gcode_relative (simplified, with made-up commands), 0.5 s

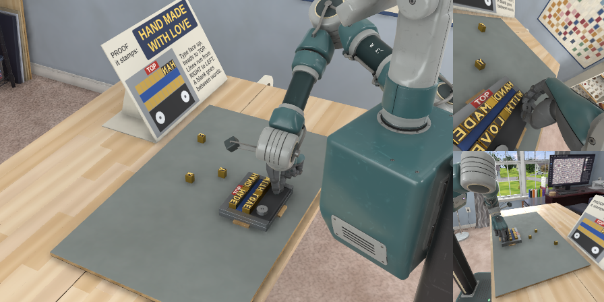R 377 -101 50, 3 -4 -100, 49 -87 5, 16, tips 14 32 124, 24 60 125, 6 64 126, -10 40 61, -21 40 55. Camera -283 707 885, 59 -57 -58, -70 -72 0

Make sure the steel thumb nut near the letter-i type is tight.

G91 G1 X1.0 Y0.1 Z-0.1 A-0.1 B-0.2 C-16.2 S0.2
M100 (thumb) 2.1 7.6 -5.4
M100 (index) -1.3 -4.1 -2.3
M100 (middle) -0.4 -5.8 -4.4
M100 (ring) 0.2 0.4 -2.7
M100 (little) -0.7 0.2 -2.6
